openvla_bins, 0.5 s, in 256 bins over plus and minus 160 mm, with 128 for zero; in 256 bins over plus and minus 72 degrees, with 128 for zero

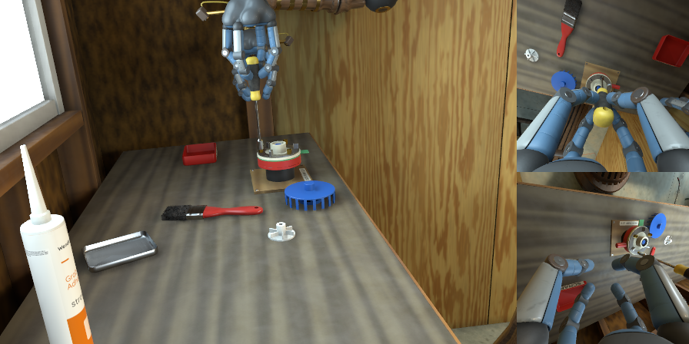R -4 -229 1418, 10 99 -11, -68 -1 -73, 53, tips 0 -36 178, 37 0 179, 0 36 179, -36 0 179. L -13 -241 1190, 8 94 33, -90 -7 42, 26, tips 0 23 177, 23 1 177, 0 -23 177, -23 0 177. Base. Camera 1383, -9 -94 -32

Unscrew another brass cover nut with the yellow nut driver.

128 128 128 128 128 128 69 128 128 128 128 128 128 128 128 128 128 128 128 129 130 128 122 69 107 14 128 128 128 128 128 128 128 128 128 128 128 128 128 128 128
